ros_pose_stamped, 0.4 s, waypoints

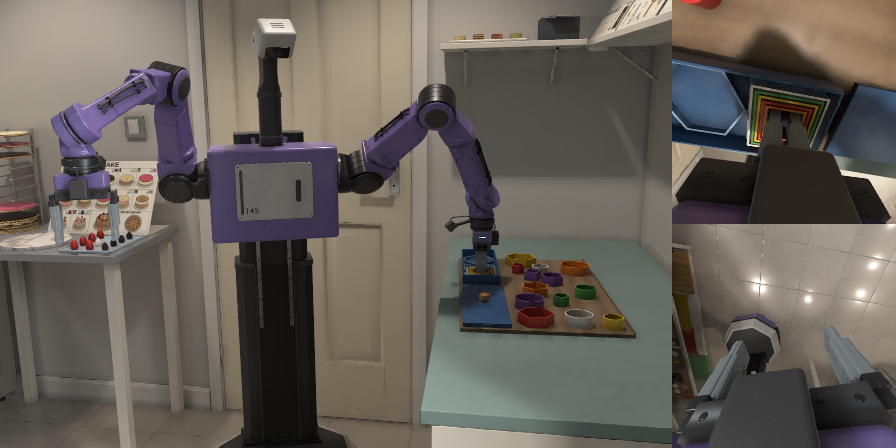R 521 -389 1064, 0 0 -100, 0 -100 0, 94. L 111 568 819, 0 0 -100, 95 -30 0, 10. Camera 1881 -90 1344, -97 14 -20, 14 99 -2
right_pose: {position: {x: 0.5212, y: -0.3885, z: 1.0638}, orientation: {x: 1.000, y: 0.000, z: 0.000, w: 0.000}}
right_gripper: {position: 0.0940}
left_pose: {position: {x: 0.1114, y: 0.5676, z: 0.8190}, orientation: {x: -0.807, y: -0.590, z: 0.001, w: 0.001}}
left_gripper: {position: 0.0101}

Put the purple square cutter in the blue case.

right_pose: {position: {x: 0.5212, y: -0.3886, z: 1.0638}, orientation: {x: 1.000, y: 0.000, z: 0.000, w: 0.000}}
left_pose: {position: {x: 0.1116, y: 0.5677, z: 0.8338}, orientation: {x: -0.807, y: -0.590, z: 0.001, w: 0.001}}
left_gripper: {position: 0.0129}
